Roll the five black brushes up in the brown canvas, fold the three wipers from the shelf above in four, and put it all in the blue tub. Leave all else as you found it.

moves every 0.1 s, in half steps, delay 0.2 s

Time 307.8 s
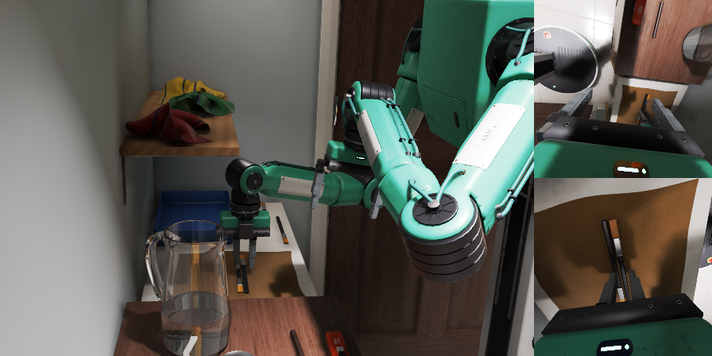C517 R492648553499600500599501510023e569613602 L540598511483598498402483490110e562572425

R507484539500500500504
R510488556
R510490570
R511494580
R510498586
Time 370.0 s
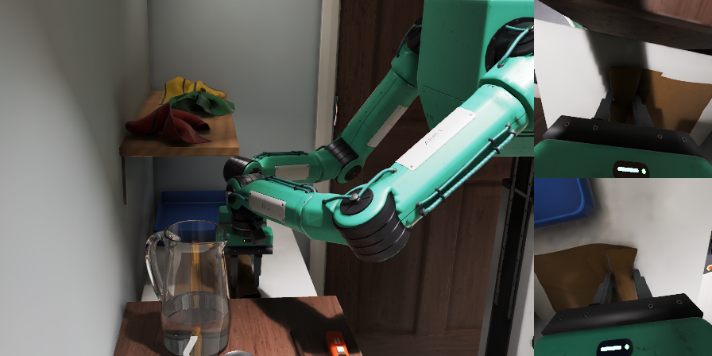C517 R490652569500600500599500510037e556605635 L493652538500600500401500490037e546582461

hold
hold
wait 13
R506500501500498502500 L506498499500498502500
R510500499499498506500 L510498499499498506500
R516498500501500510500 L514496498499500510500
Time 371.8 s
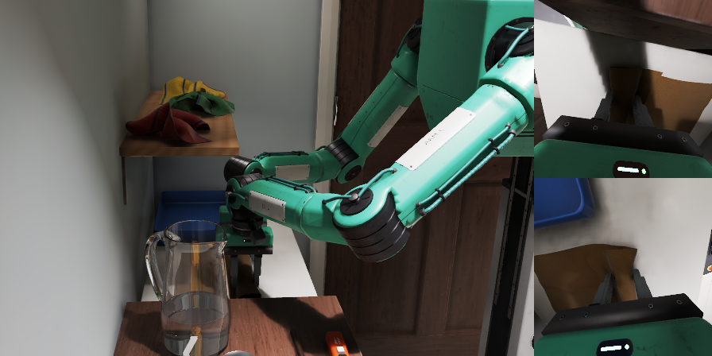C517 R490652569500600500599500510037e556605635 L493652538500600500401500490037e546582461

R518496500500500514500 L516494498498500514500
R520496498500498518500 L521492496498500518500
R524494499500498520500 L523492497498500520500
R524494499497498522500 L523492497497498522500
R522494499497498522500 L521494496497498522500
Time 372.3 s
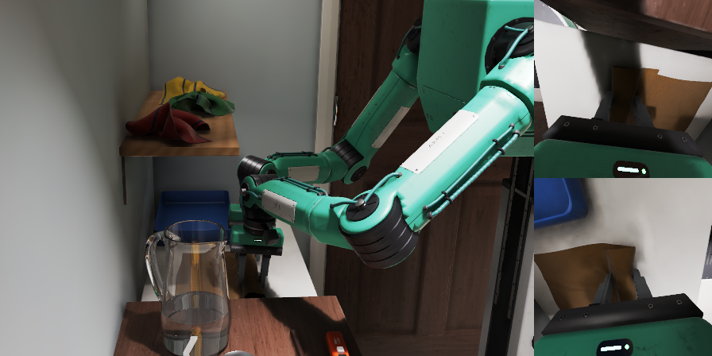C517 R494651569489599499599511510037e561607639 L497651537489599499401489490037e548584457

R520494498499500522500 L520494498497500522500e510502483
R518494498499500522500 L519494496497500522500
R518494498497500522500 L518492498497500522500
R520494498497498522500 L518492498497498522500
R520494498498498520500 L518494498497498522500
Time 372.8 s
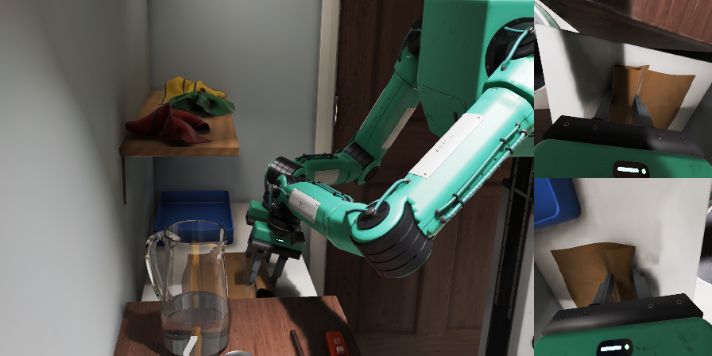C517 R499650568469595497594532510037e570609645 L503650537469595497405469490037e552585452

R518494498500498520500 L518494498497500522500
R516494498499500522500 L516494498497500522500
R516494500497500522500 L516494498497500522500
R518496500497498522500 L516494498497500522500
R516496500497498522500 L516494498497500522500
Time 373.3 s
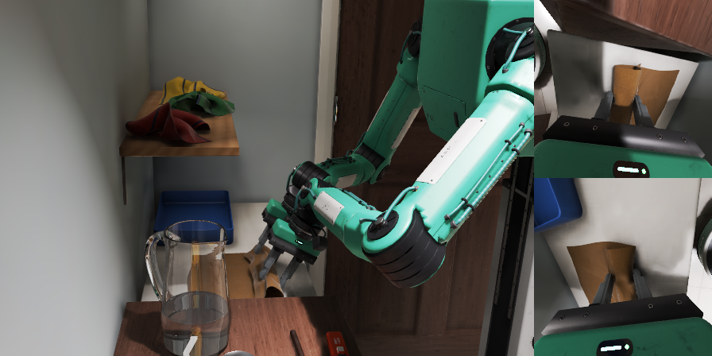C517 R504648568450587495586550509037e578610650 L507648536451587494414450491037e556588449

R516496498499500522500 L514494498497500524500
R514494500499500522500 L514496498499498524500
R514496500499498522500 L514496498499498522500
R514496500497498522500 L514494498497500522500
R514496500497500522500 L514494498497500522500e506506503
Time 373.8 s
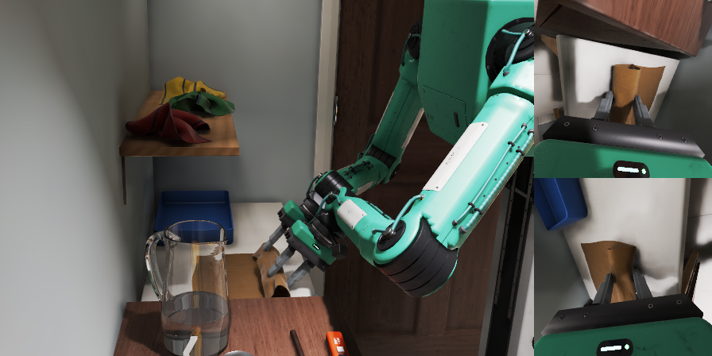C517 R508647567433574493574567508037e587611654 L511647536433574493426433492037e561591449

R514494500499500522500 L512494499497500522500
R512496501499500522500 L512494499497500522500
R512496501499500522500 L512496499497498522500
R510496501500500518500 L510496499498498520500
R508496501500500516500 L508496499498500516500
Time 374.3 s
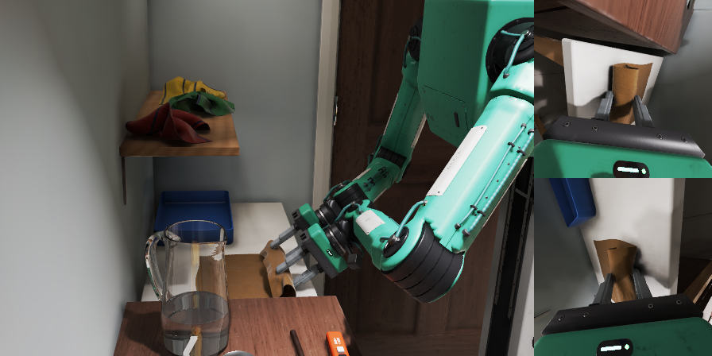C517 R511646567420559491558581506036e595612656 L514646536420559492441419494037e563594449

R504496500499500512500 L504496498499500512500
R504498500499500508500 L504498498499500508500
L504498500500500504500
hold
hold
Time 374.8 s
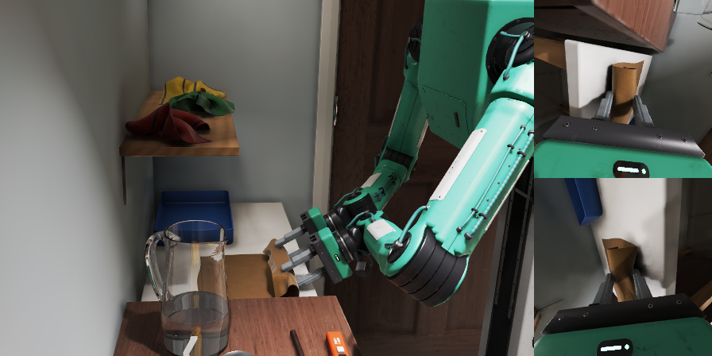C517 R513645567412547491547588505036e599612657 L516645536413548491452412495037e565596450

hold
hold
hold
hold
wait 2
R502498500502500500506
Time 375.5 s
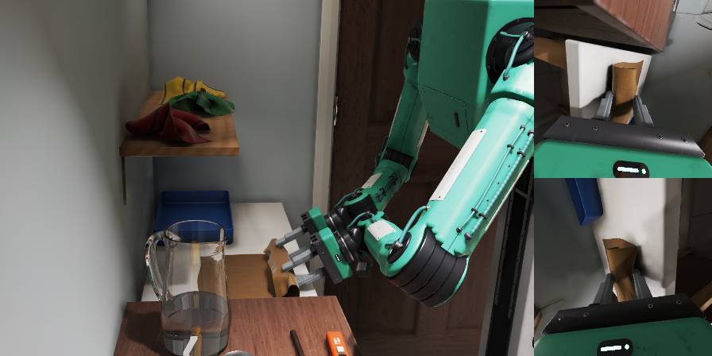C517 R513645567412547491547588505036e599612657 L516645536413548491453412495037e565596451

R502498500502500500506 L502498498
R502498500500500500506
R502498500500500502506
R502498500500500502506
R500498500500500500506
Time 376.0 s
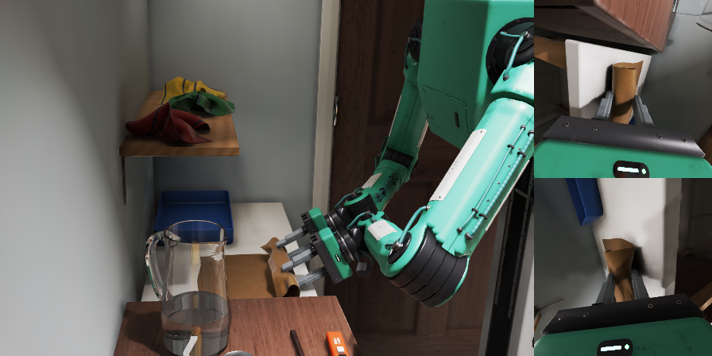C517 R513645567412547491547588505029e599612657 L516645536412547491453412494037e566596450

hold
R502498500500500500506
hold
R502498500500500500506
hold
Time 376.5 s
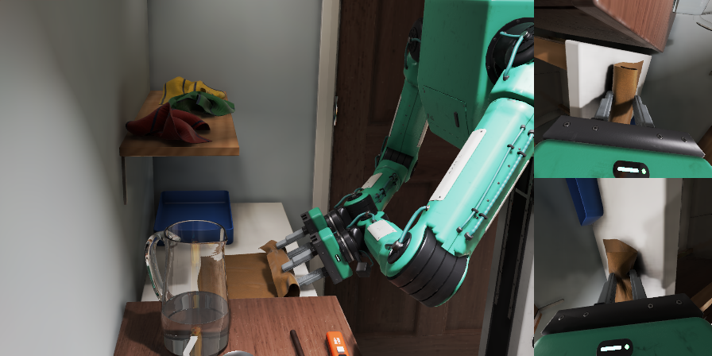C517 R513646567412547491547588505025e599612657 L516645536413548491453412495037e565596450

hold
hold
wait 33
R506494499500500498500 L506494501
R508488499500500496500 L510488501500500498500
R510484501501500494500 L512484499501500494500
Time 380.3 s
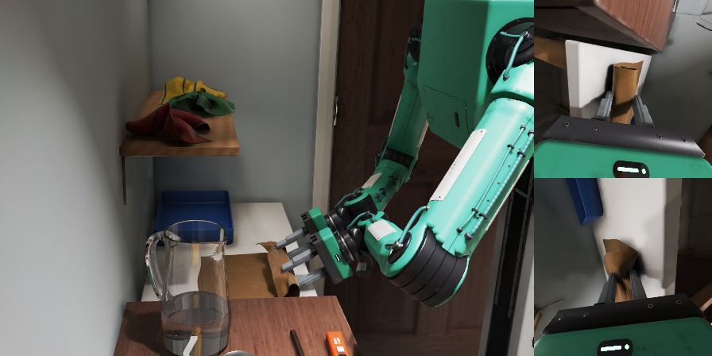C517 R513645567412547491547588505025e599612657 L516645536412547491453412495037e566596450

R512482501501500490500 L512484499501500490500
R512480501502500486500 L512484499502500486500
R508480501502500482500 L510482501500500482500
R504486500503500478500 L506486501501500478500e485484492
R500490500503500476500 L500492500503502476500
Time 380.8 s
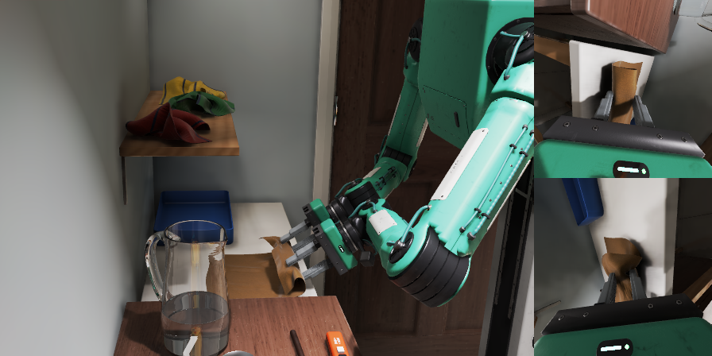C517 R516641567418556491555583507025e599611658 L519641536417556491445417493037e566595449

R496494498503500474500 L496496498503500474500
R494498497503502472500 L494498497503500472500
R492496499503502472500 L494496499503500472500
R494496499503500474500 L494496499501500474500
R494498499503500474506 L494498499503500474500
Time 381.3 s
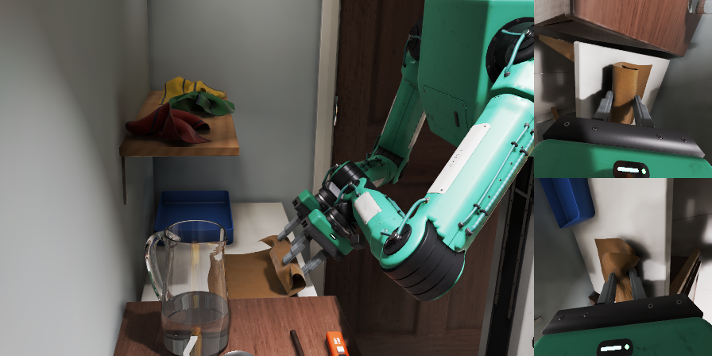C517 R515640567433574493574567508025e592612655 L518640536433574493426433492037e562591447

R494498499503500472500 L494498499503502472500
R494498499503500472500 L494498499503502472500
R492496499503502472500 L494498499503500472500
R494496499503502472500 L494498499503500474500
R494496499503500474500 L494496497503500474500
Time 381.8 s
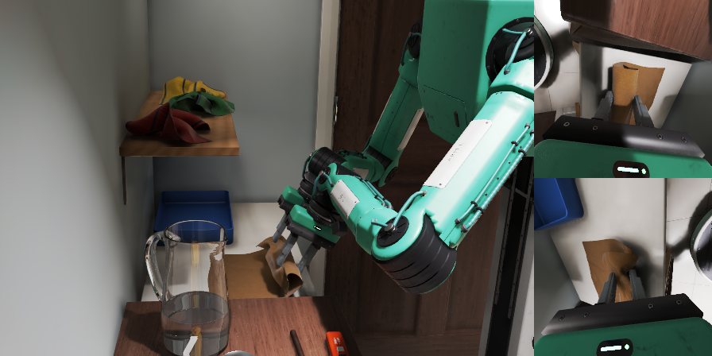C517 R513640567455589496588545510025e583612649 L516640535455589495411455490037e559588446

R494498499503500474500 L494496497503500474500
R492498499503502472500 L494498499503500472500
R494498499503500472500 L494498499503500472500
R492496499503500474500 L494496499503500474500
R494496499503500474500 L494496499503500474500
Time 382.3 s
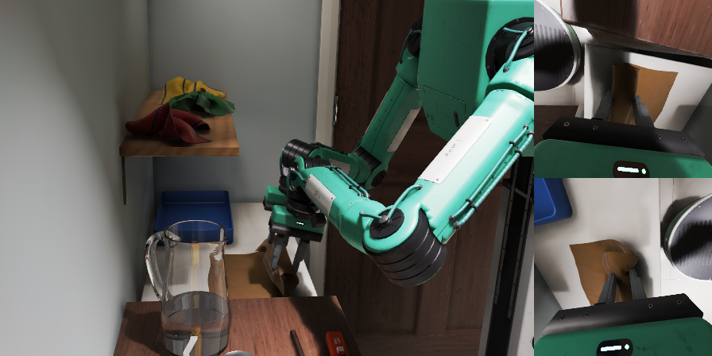C517 R510639567480598499597520511025e574612642 L514640535480598498403480489037e556586448

R496498500503500472500 L494498499503500474500
R496498500503500472500e462488479 L496500500503500474500
R496500500503502474500e453480490 L496500500503500472500
R496498500503502474500e450476496 L496498500501500472500
R496500500501500472500e450474496 L496498500501500474500
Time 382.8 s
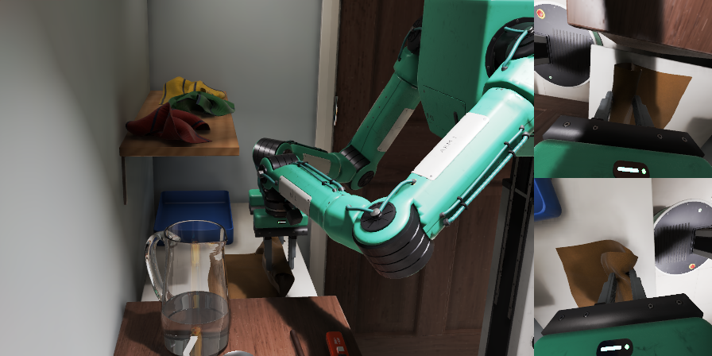C517 R509639566506600501599494511025e564610635 L512640535505600501401505489037e552584451

R496500500503500472500e452472494 L496500500503500474500
R498500500503500474500e454472495 L498502500503500474500
R498500500503500474500e457472493 L498500498503500474500
R496500502503500472500e455468493 L498500500503500474500
R496500502503500472500e453464492 L496500498503500472500
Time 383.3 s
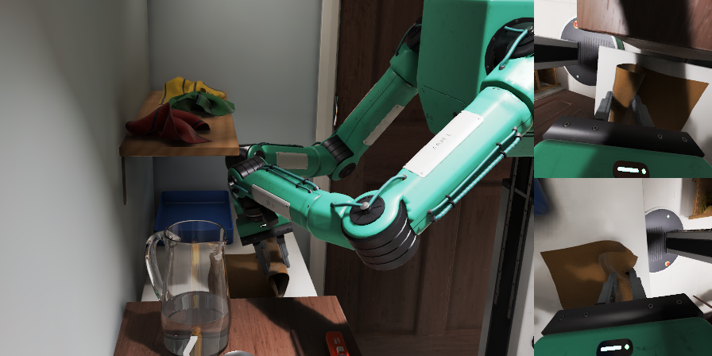C517 R507640566531595504594469511025e552603634 L511640535531595504406531490037e549584456

R496500500503502474500e453464492 L496500498503500472500
R498500500503502474500e455464491 L498500498501502474500
R498500500503500474500e457464487 L498500500501502474500e474482531
R496498502503500478500e464468484 L498500500503500478500e473474525
R496498500502500482500e470472482 L498500498502500482500
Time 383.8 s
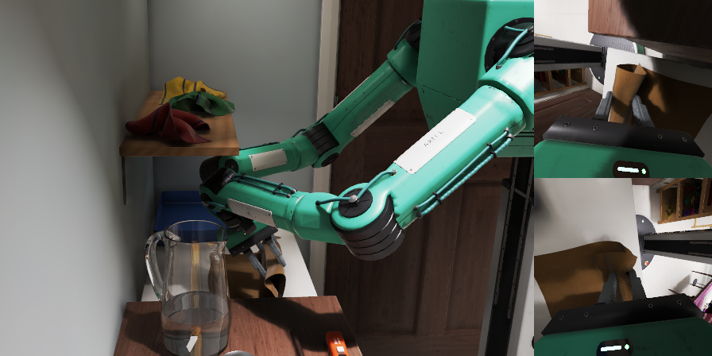C517 R506641566555583507583445509025e540594632 L509641535555583506417555491037e545583464

R500498500502500486500 L500500498502500486500e485488522
R502498500501500490500e483486488 L502500498501500490500
Re487488492
hold
hold
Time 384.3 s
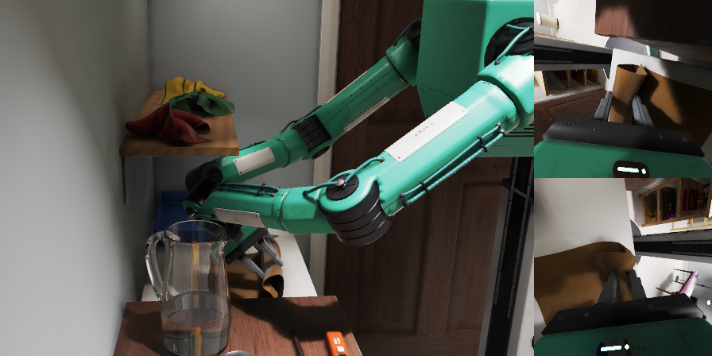C517 R505641566566575508574433507025e533588629 L509641535566575508426567492037e540579469

hold
hold
hold
hold
hold
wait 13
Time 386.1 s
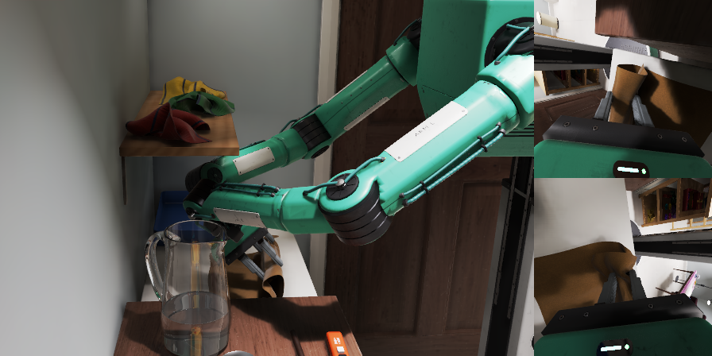C517 R505641566566575508574434507025e533587629 L509641535566575508426566492037e540579469

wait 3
R500500500 L500498500
R498500500500500498500e489488495 L498500500
R498502500e484484496 L498500500500502498500
R496504500e487484494 L496502500
R496504500498500498500e487486492 L496504500
R494504499e487486490 L494504499500500498500
R494506499e487488488 L494504497
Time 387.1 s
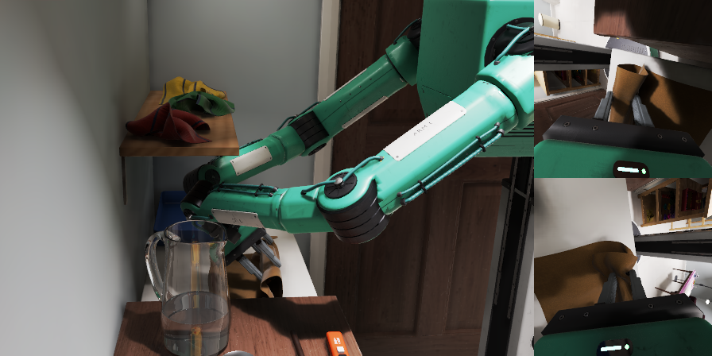C517 R504642566567574508574433507025e531585629 L507642535567574507426567492037e540579471

R494506499e488490486 L494504497
R496506500500498498500e488488486 L496506498500502500500
R496506500e488486486 L496506500500502498500
R496506500e488486486 L496506500
R496506500e489488487 L496506500
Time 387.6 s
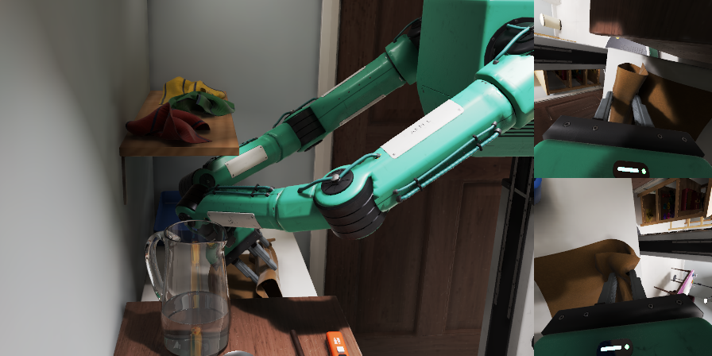C517 R502644566568573507572432508025e528582628 L505644534568573507427568492037e539578474

R496506500500500498500e489488487 L496506498
R496506500e490490485 L496506498
R496504500e491490487 L498504498500500498500
R498502500e491490487 L498504498
R500502500e495492489
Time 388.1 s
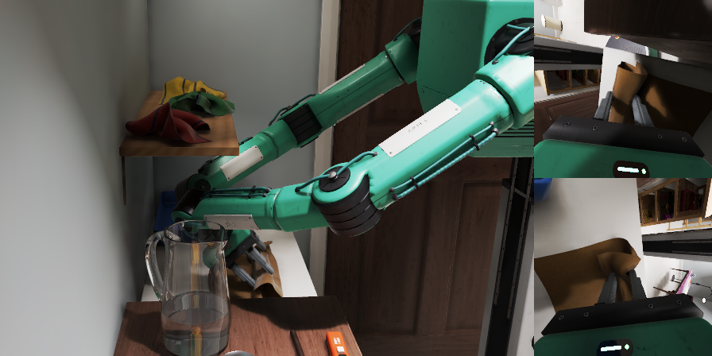C517 R500646566569572508571430508025e525579626 L504646534568573507428569492037e538578477

R500502500 L500502500
hold
R502500500
hold
hold
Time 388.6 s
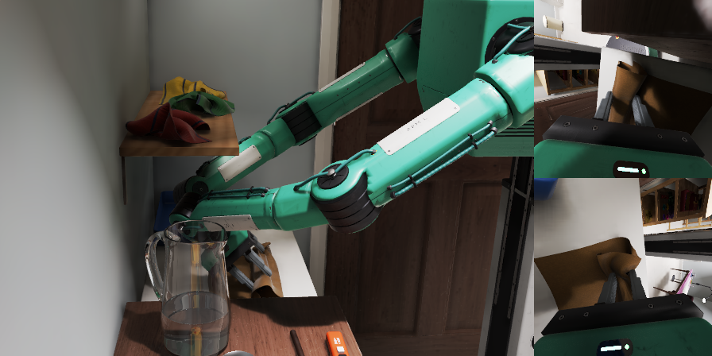C517 R500647565569572508571430508025e524577624 L503647534569572507429570492037e538578479

hold
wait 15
R506498501 L506496499
R508496501 L508496499
R512496501 L512494499
R516496502498500500500 L516494500
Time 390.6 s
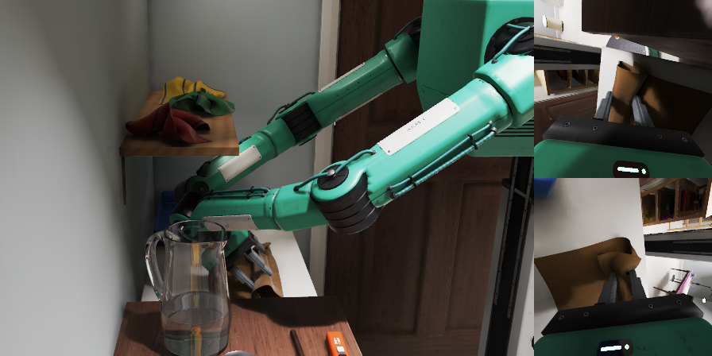C517 R500647565569572508571431508025e524578625 L503647534569572507428569492037e538578479

R520496502 L522496501
R524494503500500500500e498496516 L524496501502500500500
R524494503e496490516 L526496501
R524496503e498492514 L526496501
R526498503e503498512 L526498503
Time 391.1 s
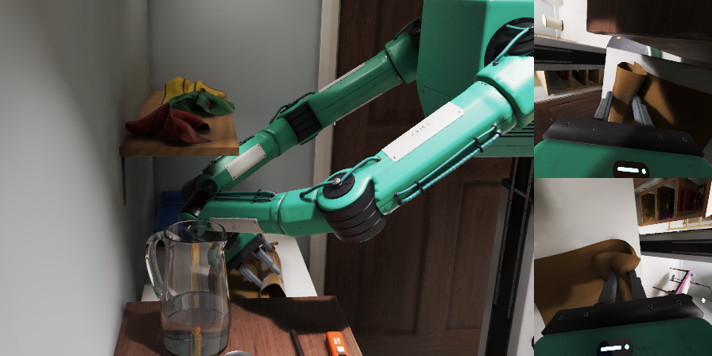C517 R505646566569572507572431508025e525578629 L508646535569572508428569492037e540580474

R526498503 L526498503
R522498503 L522496501
R518498502 L518496500
R514498502 L514498500
R510498501 L510498499
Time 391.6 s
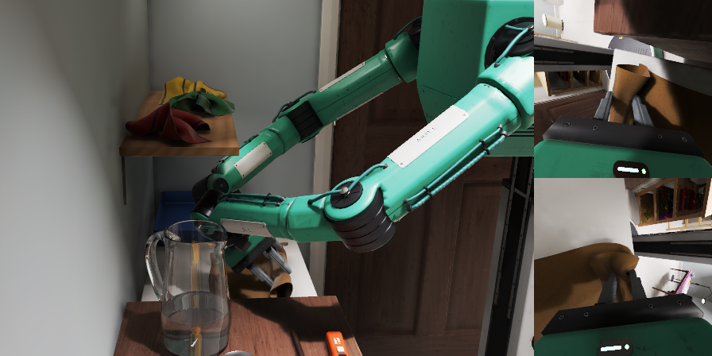C517 R511646567569572507572431508025e526578634 L514646535569572507428569492037e543582470

R506498501 L506498499
hold
hold
hold
hold
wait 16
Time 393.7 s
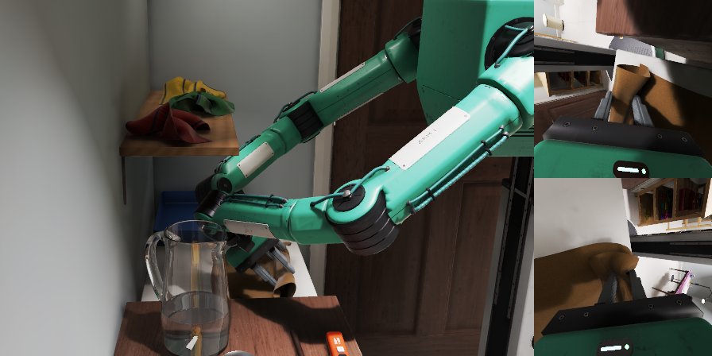C517 R512646567569572507571431508025e527578635 L515646535569572508428569492037e544583469

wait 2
R502498500500500504500 L504498500500502504500
R504498500499500510500 L504498500499502510500e497494490
R504498500498500516500 L504498500500502516500
R504498502498500520500 L504498500500500520500
R504500500497500526500 L506500499499500524500
R506500501498500530500 L506500499497500528500
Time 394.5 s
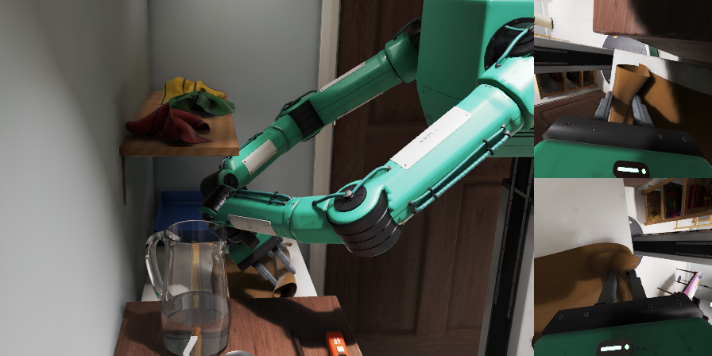C517 R513646567562578506577437508025e528578638 L516646536562578506422562492037e544582466

R506500501498500532500 L506500499496502532500
R504500502496498532500 L506500501496502532500
R504500502496498532500 L506500499496502532500
R504500500498500532500e505490527 L506500499496502532500
R504500500498500532500 L506500499498502532500
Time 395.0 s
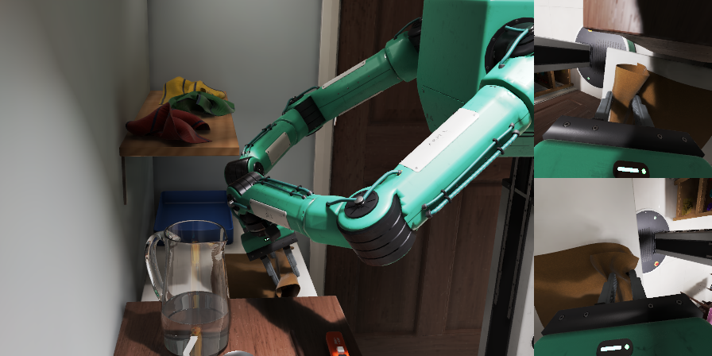C517 R513646567538592504592462510025e530576648 L517647536538593504408538490037e547582457

R504500500496500532500 L506500499498502530500
R504500500496500532500 L506500501496502530500
R504498500498500534500 L506498501496502532500e506494485
R504498502498500534500 L506498499496502532500
R504498500496500532500 L506498499496502532500
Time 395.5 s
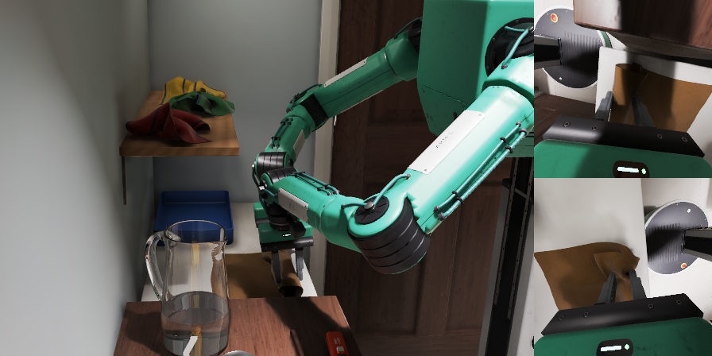C517 R514647567508600501599492511025e533575655 L518647536508600501401508490037e550582451

R504500500496500532500 L506500499496500532500
R504498500496500532500 L504498498496500532500
R504498502498500532500 L506498499496502530500
R504498502498500532500 L506498501496502530500
R504498502498500534500 L506498501496502532500
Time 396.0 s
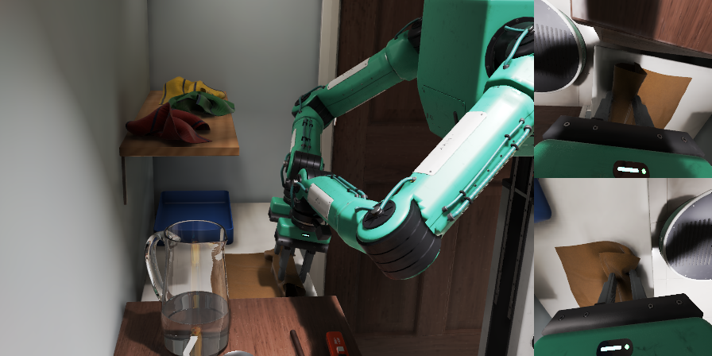C517 R515646567478597497597522511025e537576660 L518647536477597498403477489037e553583447

R504498500496500534500 L504498498496502532500
R504498500496500532500 L504500498494500532500
R502498500498500532500e512514499 L504500498494500532500
R502496500498500532500 L504498498496500532500
R500496500496500532500 L504498498496502532500e505510505
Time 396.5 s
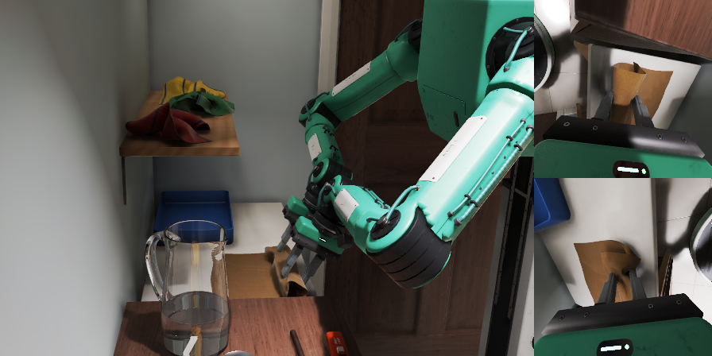C517 R516646567449586494586551509025e542581662 L519646536449586495414449491037e557586446

R500498500496500534500 L502498498494502532500
R500498500498500534500 L502498498494500532500
R500496500498500534500 L502500498494500532500
R502496500496500532500 L502500498494500532500
R502496500497500528500e509512493 L502498498495502528500
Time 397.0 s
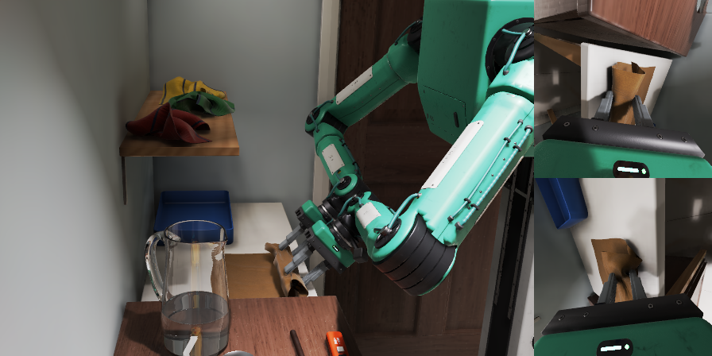C517 R516646567426567492566575507025e546586662 L519646536426567493434425492037e560590448

R502496500497500524500 L502498498495502522500
R500496500498500518500 L502500498498500516500
R500498500499500512500 L502500498499500512500
L502500498497500506500
hold
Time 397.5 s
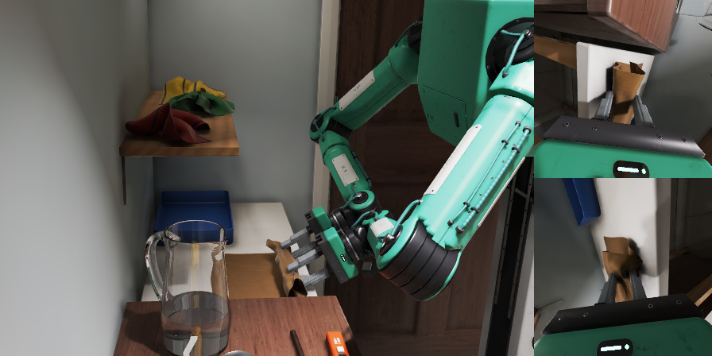C517 R516646567413549490548587505025e549590660 L519646536413549492452413494037e562593451

hold
hold
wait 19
L502498500
R502498500500502502510
hold
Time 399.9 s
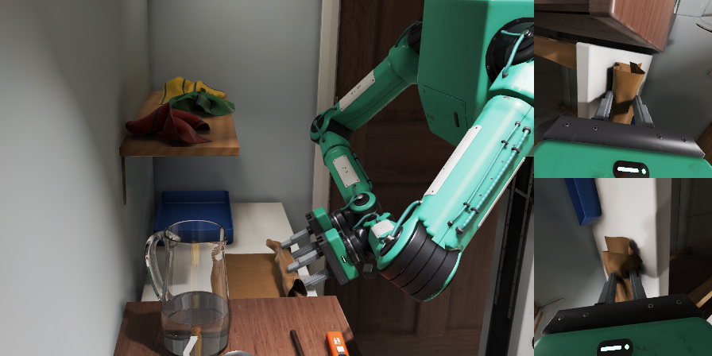C517 R516646567413548490547588505025e550590660 L519646536412547491453412494037e562594451

R500496500502500500505 L502498500500500500506
L500498500500500500506e492494501
R500496500 L500498500500500500506
L502498500500500502506
L502498500500500502506
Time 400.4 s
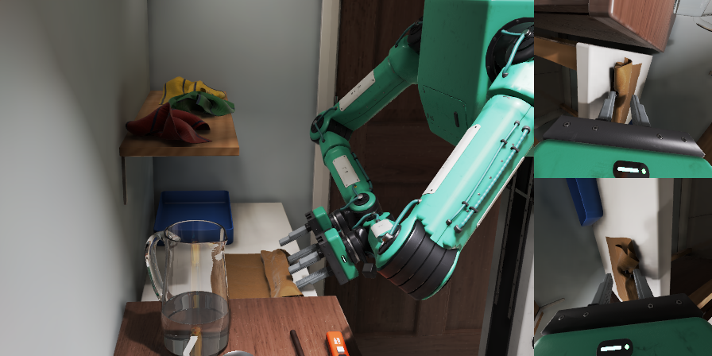C517 R516645567412547491547588505039e550590660 L519646536412547491453412495026e562593451

L502498500500500500506
L502498498500500500506
L502498500500500500506
L502498500500500500506
L500498500500500500505
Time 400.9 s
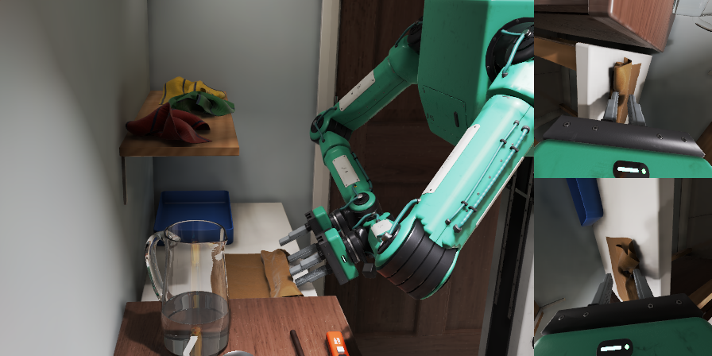C517 R516645567412547491547588505039e550590660 L519646536412547491453412495017e561593451

hold
hold
hold
hold
R504496500 L504498500500500500512
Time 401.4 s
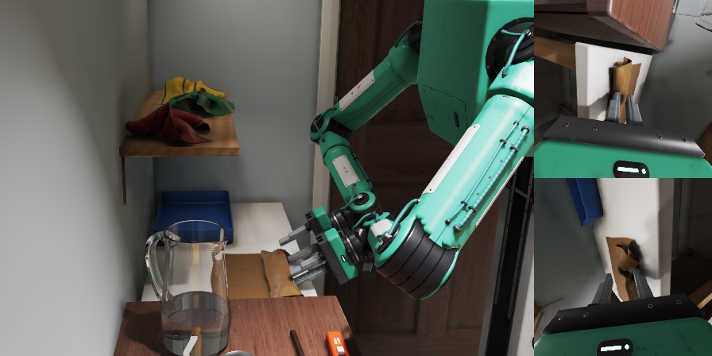C517 R516645567412547491547588505039e550590660 L519646536412547491453412495012e561593451

R506496501500500500503 L508496501500500500515
R510496499 L512494501
R514494500 L514494500500500502503
R516492500 L516492500
R518490502 L516492502500500500507
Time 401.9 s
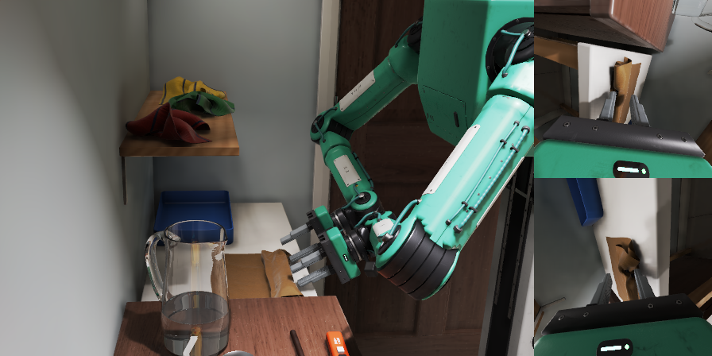C517 R517644567412547491547588505042e550590660 L521645536412547491453412495030e562594451

R520490502500500496500 L516490502500500496500
R520492500501500492505 L518490502501500492507
R518492500501500488500 L518490502501500488500
R516492500502500484503 L518492500502500484507
R516492502502500480500 L518492500502500480500
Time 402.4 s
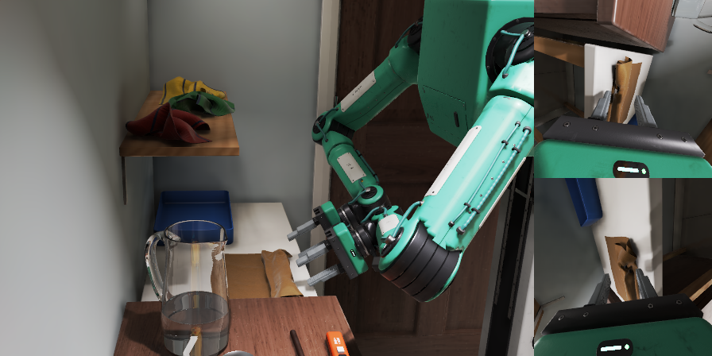C517 R522642568414551491551586506047e551590661 L525643537414551491450414495044e563594451

R516492502501500478500 L516492502503498476500e493490493
R514494502502500480500 L514492502503498478500
R512496499502500482500 L512492501502500482500
R510496499502500486500 L510494499502500486500
R508496499501500490500e490492501 L506496499501500492500
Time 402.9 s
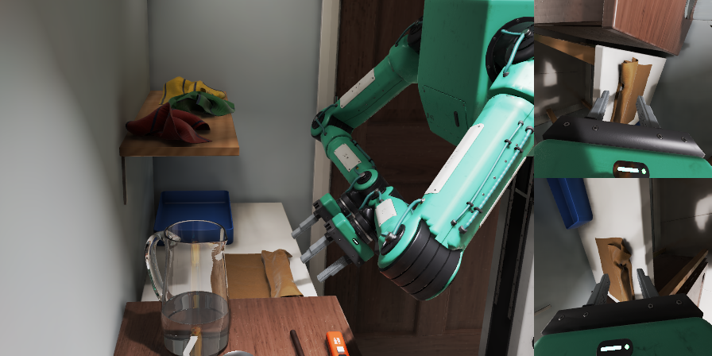C517 R525641568425566492566575507050e551588663 L529641537426566492434425493051e562593449

L504498500500500496500
hold
hold
hold
R492498499500500496496 L492498499500500496496
R480496498501500492500 L482496498501500492500
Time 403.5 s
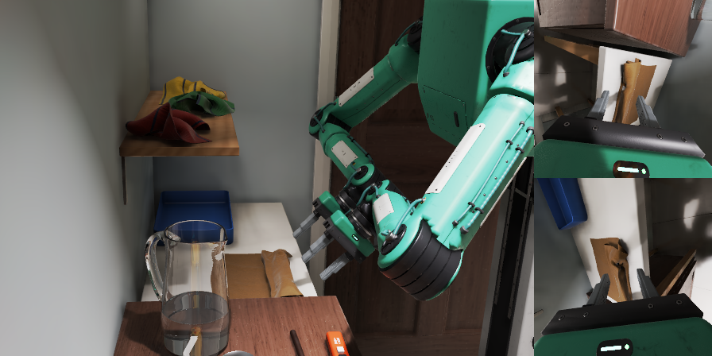C517 R527641568430571492570571508050e549587663 L530640537430571493430429492051e562592448

R468494496502500486496 L468494494502500486496
R458496497502502482500 L458496495502500482500
R446496496501502476496 L446496494503500478496
R440498493501500472500 L440498493503500472500
R436502492503500472496e459466489 L436502492504500470496e468468496
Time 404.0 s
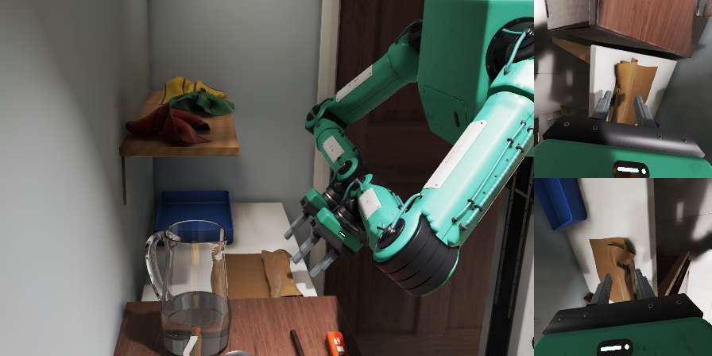C517 R520640568437577494577564508042e546584663 L523640536437577493423437492042e560589447

R438506493503500472500 L439508491503500472500e470470502
R440508493501500472496 L441512491503500474496
R446514494501500474500 L444516493503500474500
R454520495501500478496 L454518495503500478496
R462522496502500482500 L462520496504500484500
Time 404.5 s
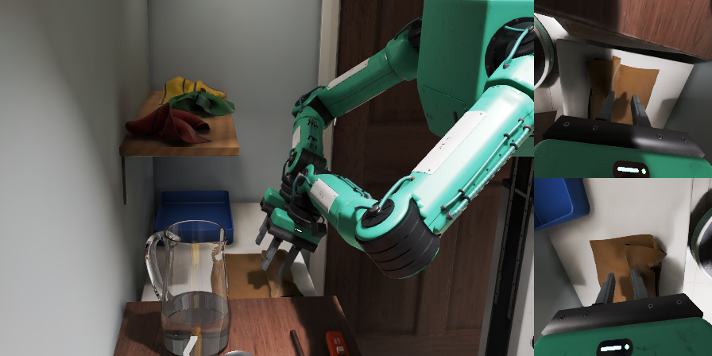C517 R502642566460591496591541509030e536576660 L506642534460591495409459491030e552582447

R472522497501500488496 L472522495501500488496
R482520498501500494500 L482522498501500492500
R492518499500500496496 L490518499500500498496
R498514500 L496514500
R500510500500500502496 L500510498500500500496
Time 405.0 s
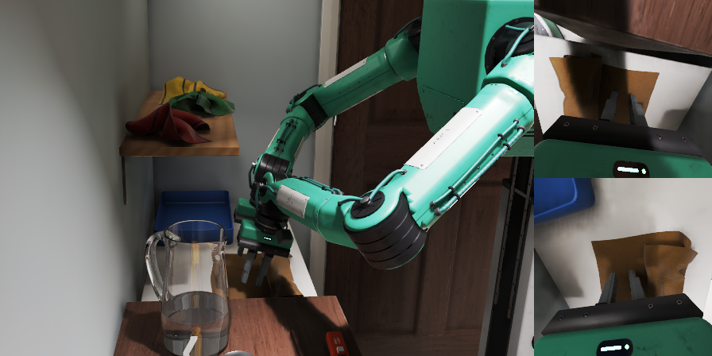C517 R492648565474596497596526510022e532575654 L496649533474597497404474490022e549580451

R500506500500500502500 L502508498
R500502500500500500496 L502504500500500500496
hold
hold
R502498498
